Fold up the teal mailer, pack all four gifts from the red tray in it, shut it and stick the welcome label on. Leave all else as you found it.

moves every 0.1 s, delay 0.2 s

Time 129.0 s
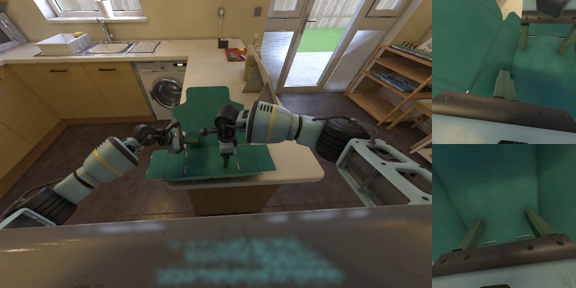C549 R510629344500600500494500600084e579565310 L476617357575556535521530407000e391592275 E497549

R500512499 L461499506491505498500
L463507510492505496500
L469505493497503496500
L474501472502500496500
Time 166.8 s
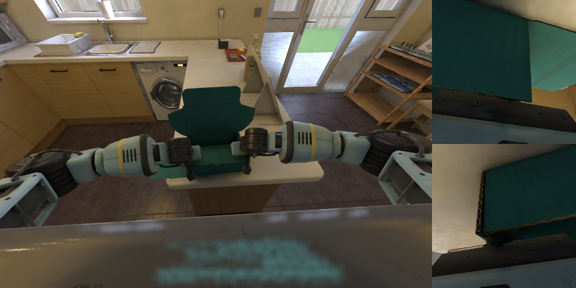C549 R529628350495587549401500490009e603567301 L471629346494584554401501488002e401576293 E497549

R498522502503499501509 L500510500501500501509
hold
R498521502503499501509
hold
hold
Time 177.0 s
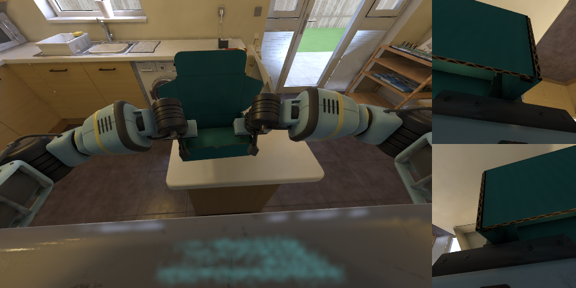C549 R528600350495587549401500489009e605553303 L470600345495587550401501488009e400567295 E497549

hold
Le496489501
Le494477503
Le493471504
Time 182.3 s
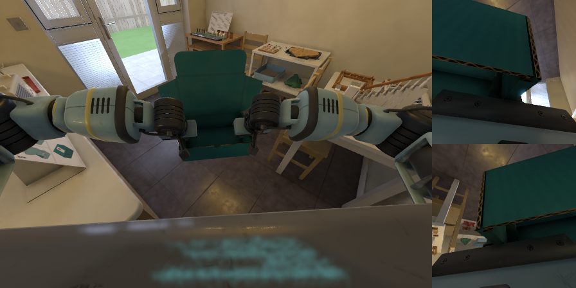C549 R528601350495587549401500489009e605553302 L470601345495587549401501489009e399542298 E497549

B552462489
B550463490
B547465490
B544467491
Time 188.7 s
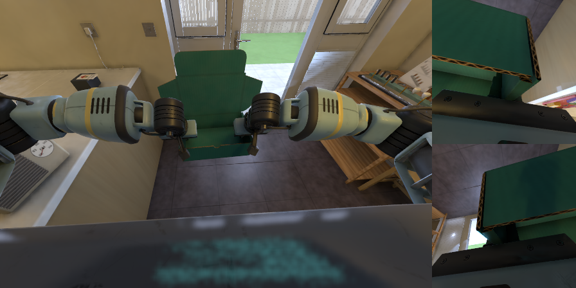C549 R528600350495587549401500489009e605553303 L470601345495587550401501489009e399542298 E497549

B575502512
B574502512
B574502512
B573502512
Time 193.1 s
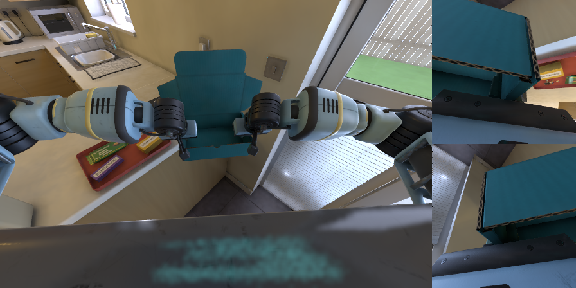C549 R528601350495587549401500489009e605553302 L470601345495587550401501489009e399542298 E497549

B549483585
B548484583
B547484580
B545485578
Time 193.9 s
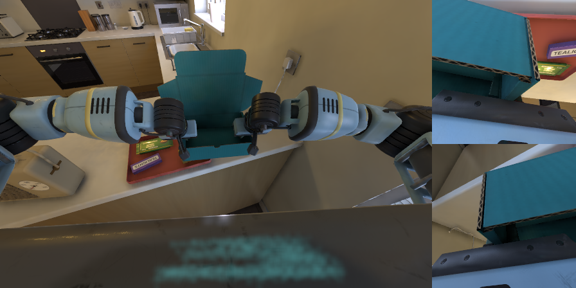C549 R528601350495587549401500489009e605553302 L470601345495587550401501489009e399542298 E497549

B533488558
B530489553
B527490546
B523491540
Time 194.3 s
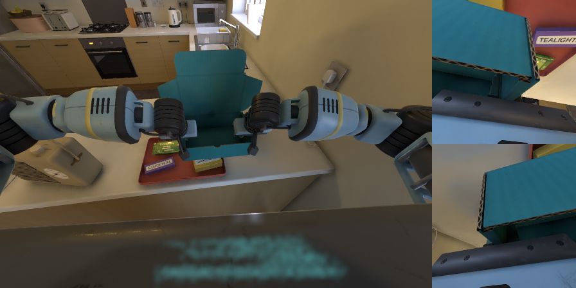C549 R528601349495587549401500489009e605553302 L470601345495587550401501489009e399542298 E497549

B519492534
B515494527
B511496520
B507497513
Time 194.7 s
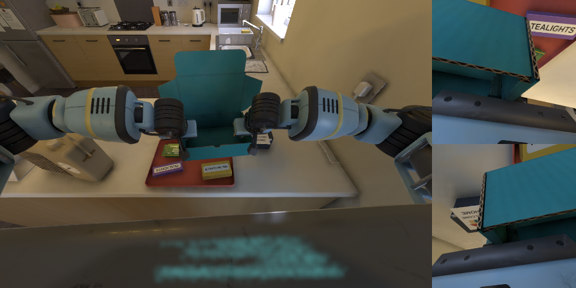C549 R528601349495587549401500489009e605553302 L470601345495587550401501489009e399542298 E497549

B504498506
hold
hold
hold
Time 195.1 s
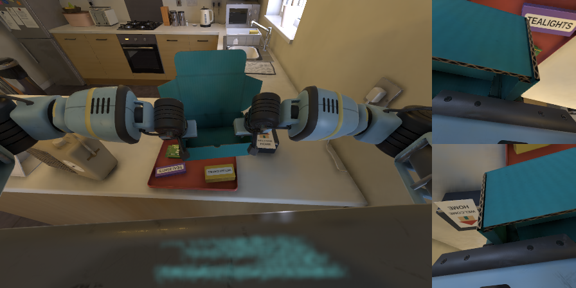C549 R528601350495587549401500489009e605553302 L470601345495587550401501489009e399542298 E497549

hold
hold
R497504511500502500500 L498503515500502500500
R494507522500505500500 L495507529500504500500
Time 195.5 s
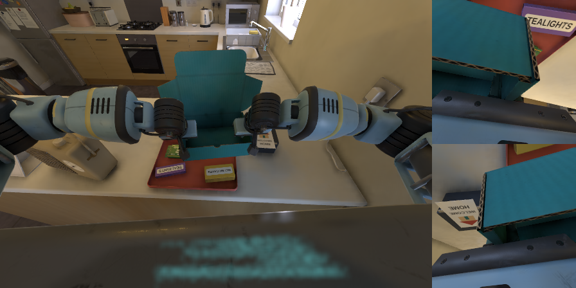C549 R528601350495587549401500489009e605553302 L470601345495587550401501489009e399542298 E497549

R492509528500506500500 L493509536500505500500
R492509528500506500500 L494508536500505500500
R494511525501506500500 L495509533500506500500
R495513521501506500500 L497511530501506500500
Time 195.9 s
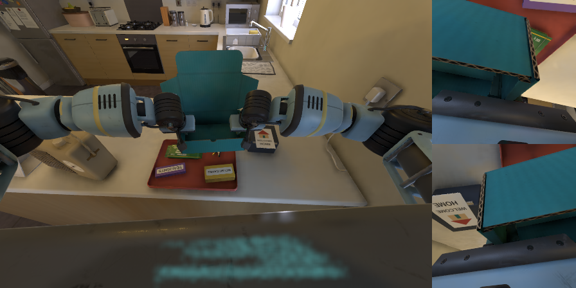C549 R526604360498588548400500496009e599555306 L468604359498587549400501495009e400544298 E497549

R495517519501505500500 L497515527501505500500
R496519517500504500500 L497518525500504500500
R496521515500504499500 L497522523500504500500
R497520513 L497521520500503500521
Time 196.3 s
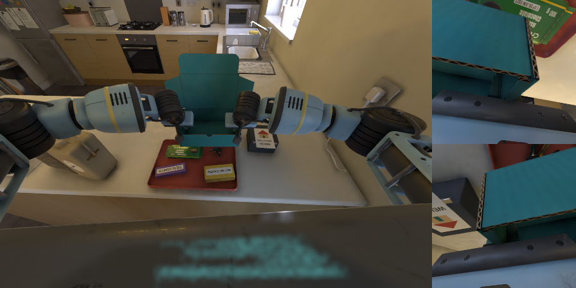C549 R523611368501587549400500502009e592558308 L466611371501587550400500501009e403548300 E497549

R498513507501502500500 L498514512500502500500
L500504504
L501500500501500500500
L500498498
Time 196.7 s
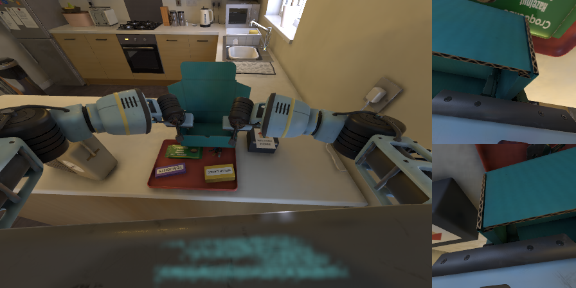C549 R523617372503587549400500506009e588561309 L465617376503587549400501505030e406552300 E497549

L499485491
L499470484
L499462481
L499465480499499500497
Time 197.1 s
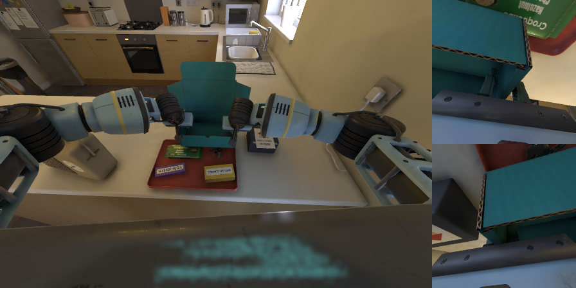C549 R523617372503587549400500505009e589561308 L465610373503586550400501505030e402548299 E497549

L500469478498496499500
L502475476497491498496
L504484471494481496500
L506494466491472494496
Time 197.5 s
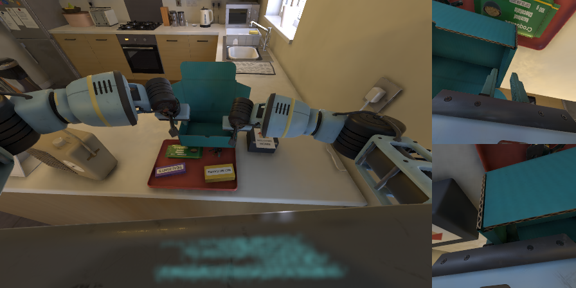C549 R523617372503587549400500505009e589561309 L465597363501588548400502498023e398541297 E497549

L507499464489467494500
L507501464489466494496e512497506
L509502464489466493500
L510504463489466493496
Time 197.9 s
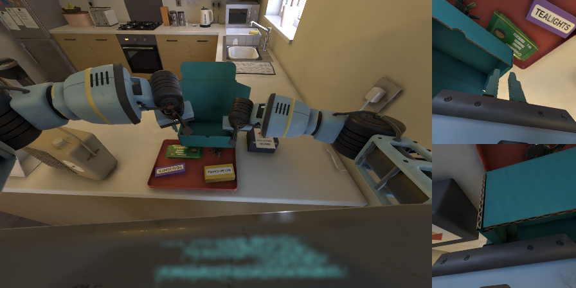C549 R523617372503587549400500505009e588561309 L467595348490594532412507454015e402540299 E497549

L511510463489467493500
L513517464489467493497
L516526465489467493500
L518532466489467493497
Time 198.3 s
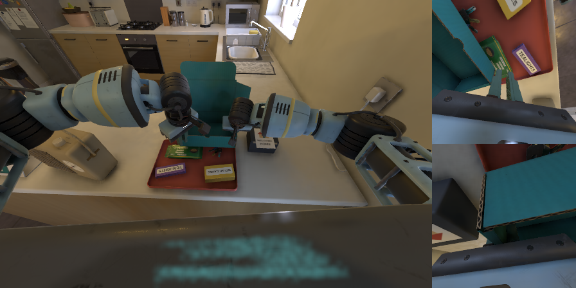C549 R523617372503587549400500505009e589561309 L472599332489599511445503417006e405544301 E497549

L519535467490467493500
L518533468490470494500
L511520480494481496500
L504507493
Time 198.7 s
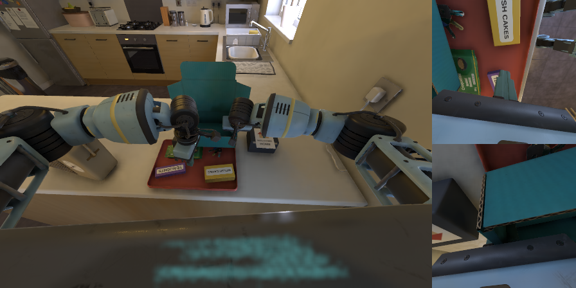C549 R523617371503587549400500505009e589561309 L480613318497600492489491401000e407555301 E497549

hold
hold
hold
hold
R499499500
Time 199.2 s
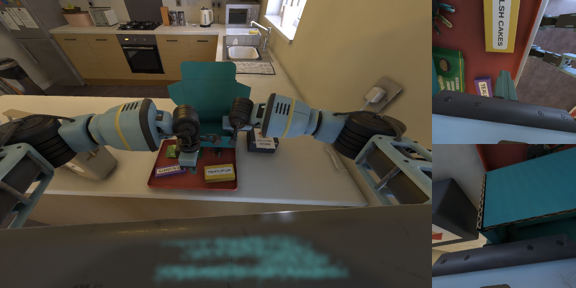C549 R523617372503587549400500505009e589561309 L481615316499599490495490401000e407557300 E497549

R499498499 L501499499
hold
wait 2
L500513498
R500500500 L500525496
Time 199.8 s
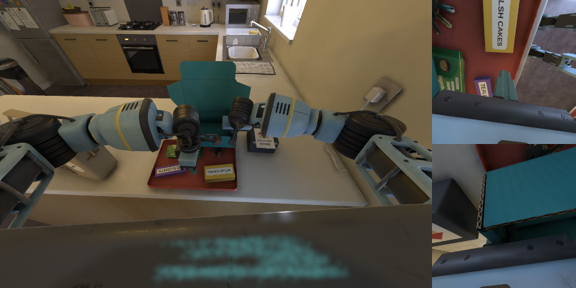C549 R522616371503587549400500505009e589561309 L481615316499599490495490401000e407557301 E497549

L499528495e500511498
L499524494
L500518492
L500512490
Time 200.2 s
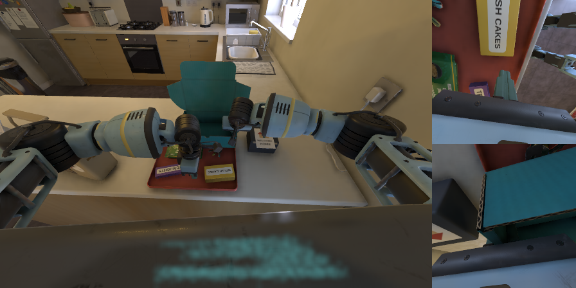C549 R522616371503587549400500505009e589561309 L481624314499599490495490401000e407561300 E497549

L500505488
L499502485
L499501483
L499500482
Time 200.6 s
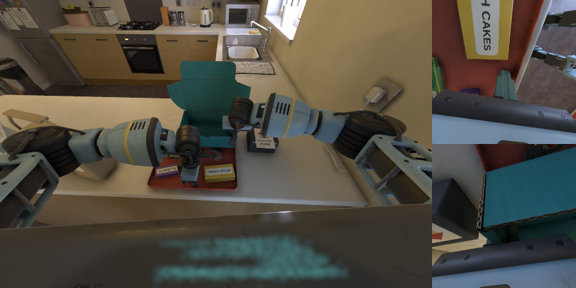C549 R522616371503587549400500505009e589561309 L481628310499599490495490401000e406564299 E497549

L499500480499500500500
L499500480
L499500480
L499500480
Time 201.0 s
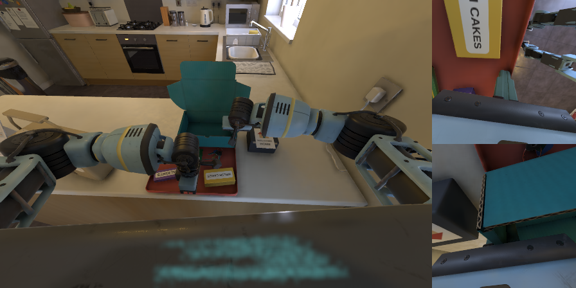C549 R522616371503587549400500505009e589561309 L480629302499599490495490401000e404565298 E497549

L499500480
L500500482
L500500488
hold
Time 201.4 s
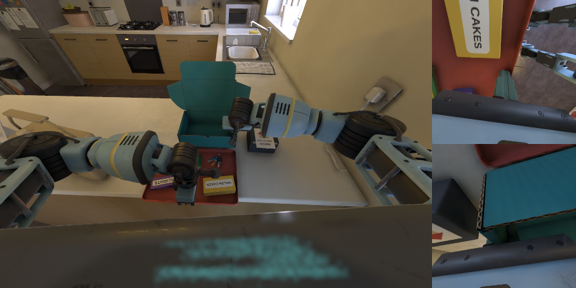C549 R522616371503587549400500505009e589561309 L480629294499599490495490401000e403566297 E497549

hold
hold
Le500492502
Le502481506
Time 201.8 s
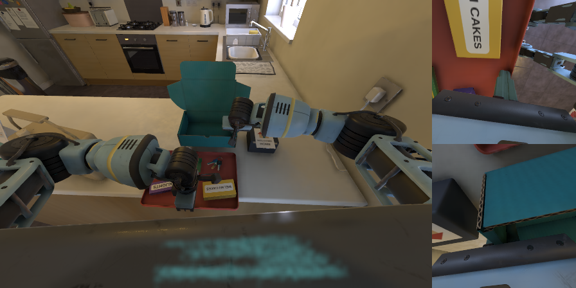C549 R522616371503587549400500505009e589561309 L480629292499599489495489401000e403566297 E497549

Le504473508
Le505472508
Le506471507
Le507472506
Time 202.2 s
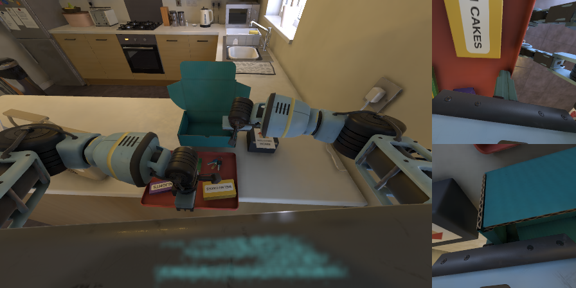C549 R522616371503587549400500505009e588561309 L480629292499599489495489401000e405557300 E497549

hold
Le502492502
L499500500
hold
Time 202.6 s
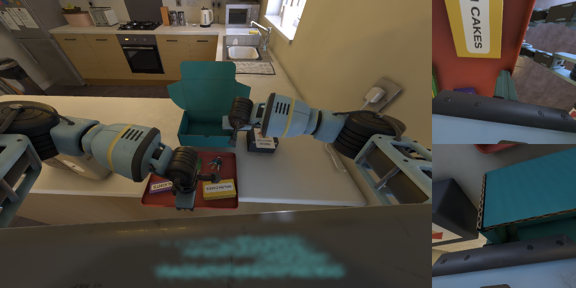C549 R522616372503587549400500505009e588561309 L480629292499599489495489401000e407549302 E497549

hold
R500508500 L501495505
R500518500 L501489510
R500522500 L500480510
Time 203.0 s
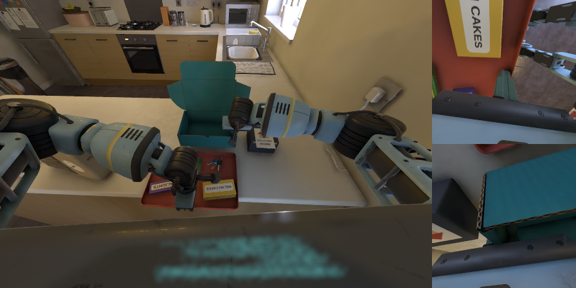C549 R522616372503587549400500505009e588561309 L480628292499599489495489401000e407548302 E497549

R500519500 L500472508
R499516499 L501468506
R500513499500500500521 L501471505
R500508500 L500482503
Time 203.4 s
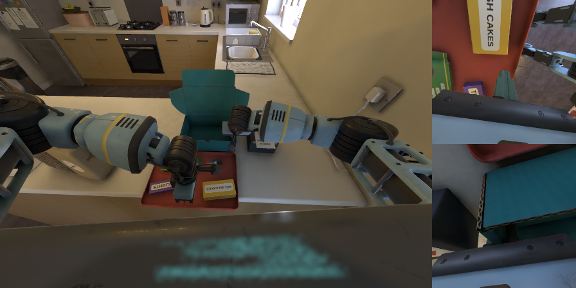C549 R522625371503587549400500505009e587565308 L480619296499599490495490401000e406542301 E497549

hold
L500500500
R501501499 L500499501500500500510
R501488493 L497495505
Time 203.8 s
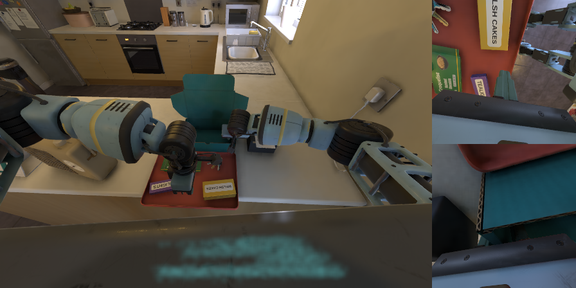C549 R522627372503587549400500505030e587566308 L480612297499599489495489401000e405539301 E497549

R500474486 L494491510500500500520
R499464483 L493488512
R499464482 L493488512500500500510
R500464483 L492489512
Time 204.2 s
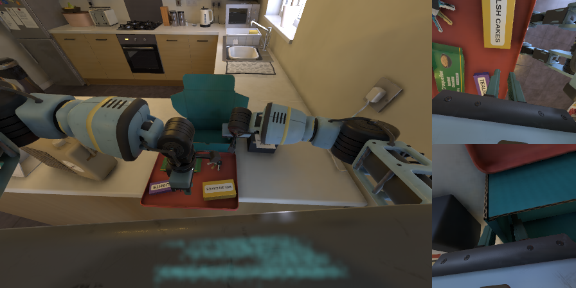C549 R522620367503587549400500505030e590562308 L479610299499599489495489401020e403538300 E497549

R503467485 L492489514500500500519
R516476494 L489491526502499500500e493492496
R531485504 L485494538504499500524
R539490510 L484496543505499500500
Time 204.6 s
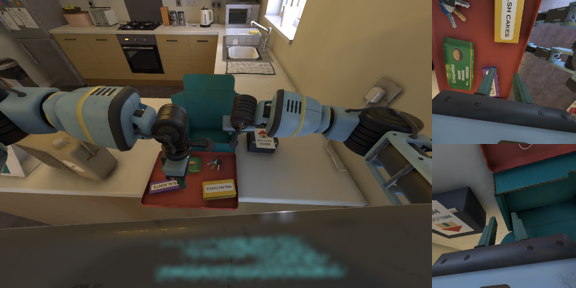C549 R523605361503587549400500505030e595555307 L475605306500599490495490401049e400535298 E497549

R540490512 L484495545505499500524
R539490511 L483495545505499500500
R536491509 L484496541504499500500
R523494506 L490498526503500501500
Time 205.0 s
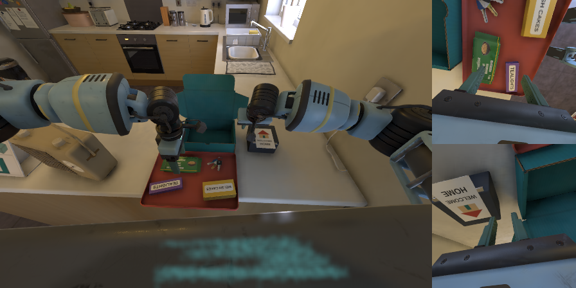C549 R539601364503587549400500505030e607552301 L468603324500600496497496400087e398535296 E497549

R508498502
L500500500501500500500
hold
L500503500
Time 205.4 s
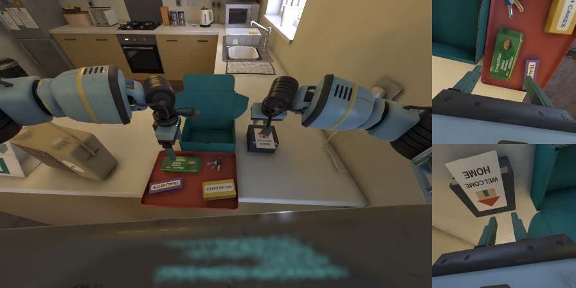C549 R547598366503587549400500505030e611551299 L465602333500600500497500400087e398535297 E497549

L501518500
L502534500500501500500e505514504
L502540499500502500500
L502537500
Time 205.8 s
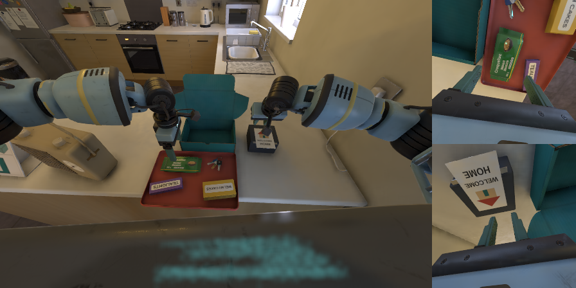C549 R547598366503587549400500505030e611551299 L465607333500600500497500400087e398538298 E497549

L501533499500501500500
L501527500
L500523500
L500522500
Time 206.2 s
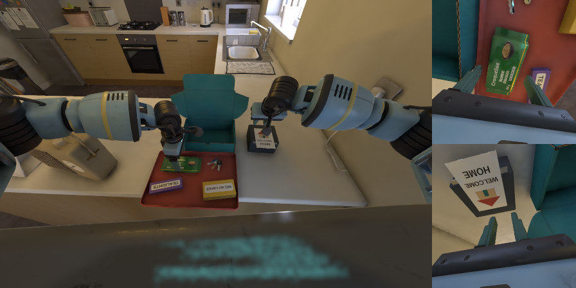C549 R547598366503587549400500505030e611551299 L466622333500600500495500400087e400545299 E497549

L500514500
L500504500
hold
L500500500500500500497
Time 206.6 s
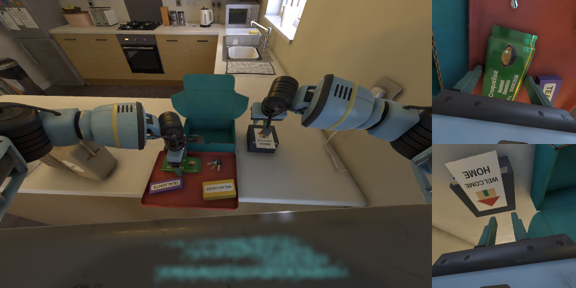C549 R547598366503587549400500505030e611551299 L466629333500600500495500400087e401549299 E497549

hold
L500500500500500500497
hold
L500500500500500500497
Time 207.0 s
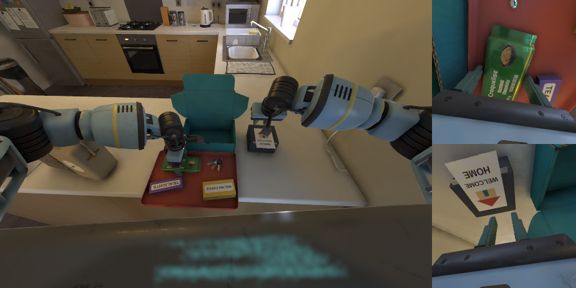C549 R547599366503587549400500505030e611551299 L466629333500600500495500400081e401549299 E497549

hold
L500500501500500500497
hold
L500500500500500500497
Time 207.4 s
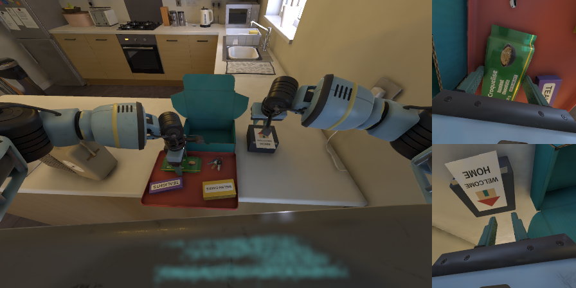C549 R547598366503587549400500505030e611551299 L466629333500600499495499400076e401549299 E497549

hold
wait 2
L500487500
L500473500
L501458501
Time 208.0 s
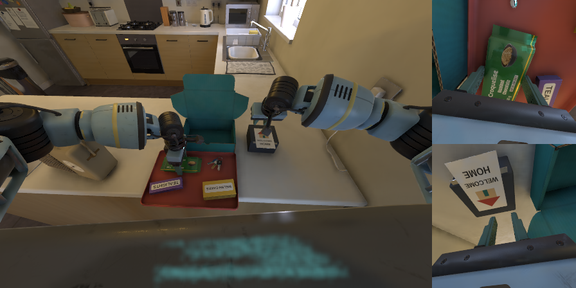C549 R547599366503587549400500505030e611551299 L466629333500600499495499400075e401548299 E497549

L500450500e495471497
L500445500e496469496
L502450503e500474497
L514469519
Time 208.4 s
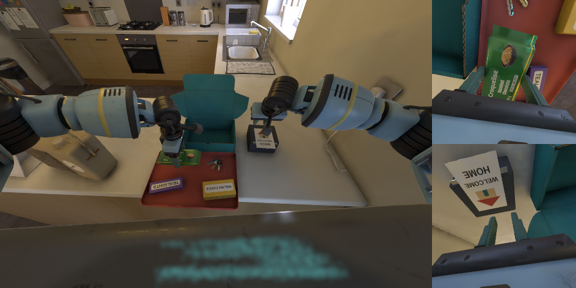C549 R547598366503587549400500505030e611551299 L466610333500600500495500400075e399537297 E497549

L526493536
L533504544
L534504546501500500500
L531503543
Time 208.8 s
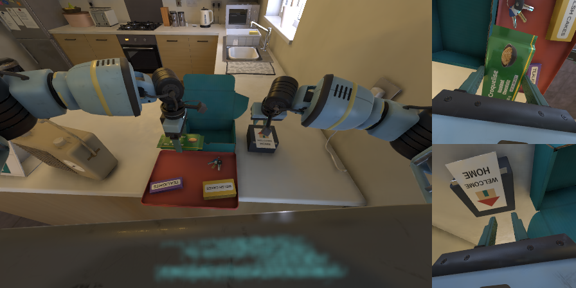C549 R547599366503587549400500505030e611551299 L473600343500600499495499400075e412535303 E497549

L529503540
L524503534
L519503527501500501500
L516502523
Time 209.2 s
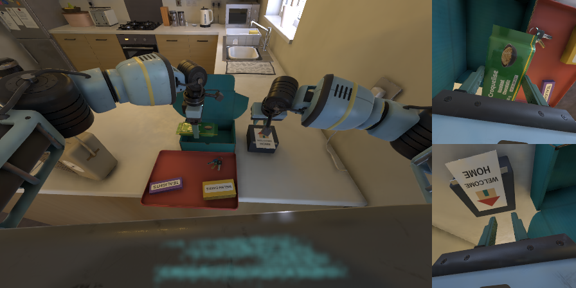C549 R547598366503587549400500505030e611551299 L486601360500600499495499400075e434539307 E497549

L515501521
L512501517
L507501509
hold
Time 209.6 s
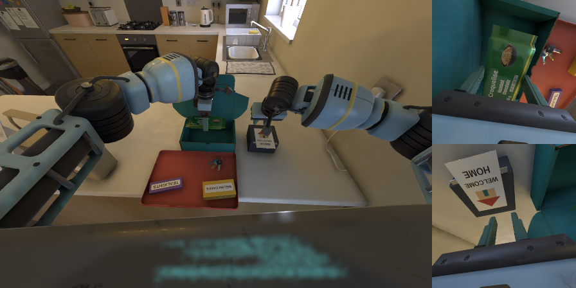C549 R547598366503587549400500505030e611551299 L493602370500600499495499400075e452543306 E497549

L499499501
hold
L500505499
L500520496
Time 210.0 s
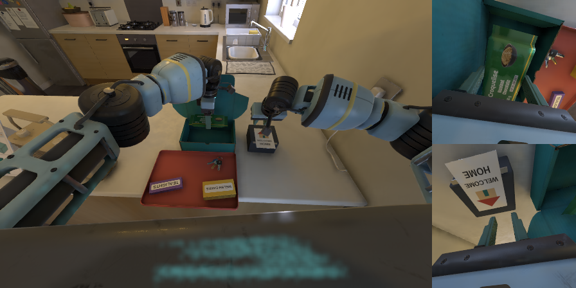C549 R547598366503587549400500505030e611551299 L494602371500600500495500400075e454543306 E497549

L498533494
L497538494
L498536495
L500533496
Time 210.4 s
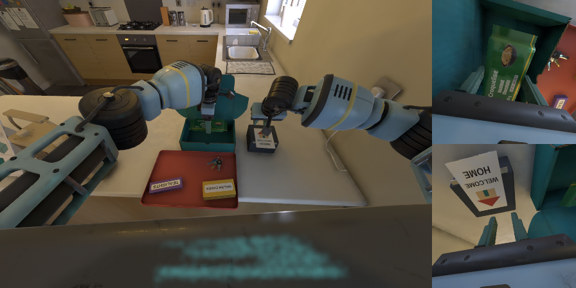C549 R547599366503587549400500505030e611551299 L494612370500600500495500400075e450549306 E497549

L500530498
L500524499
L501517500500501499515
L500509500
